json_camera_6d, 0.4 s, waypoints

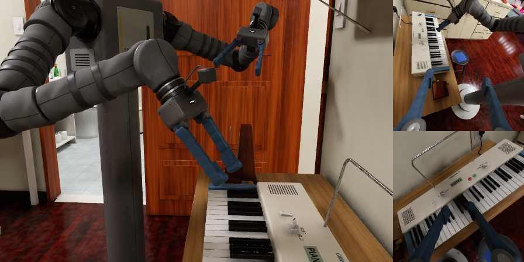R 54 73 615, 56 83 -7, -50 27 -82, 47. L 126 -202 1022, -44 78 -45, -88 -26 41, 124. Camera 418, 0 -97 -23
{"right": {"position": [0.054, 0.073, 0.615], "rotation": [0.660, -0.492, -0.568, -0.504, 0.271, -0.820], "gripper": 0.047}, "left": {"position": [0.126, -0.202, 1.022], "rotation": [-0.200, -0.572, -0.795, -0.876, -0.259, 0.407], "gripper": 0.124}}

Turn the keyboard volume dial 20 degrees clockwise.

{"right": {"position": [0.170, 0.147, 0.658], "rotation": [0.839, -0.365, -0.405, -0.346, 0.216, -0.913], "gripper": 0.047}, "left": {"position": [0.126, -0.202, 1.022], "rotation": [-0.199, -0.574, -0.794, -0.876, -0.259, 0.407], "gripper": 0.124}}
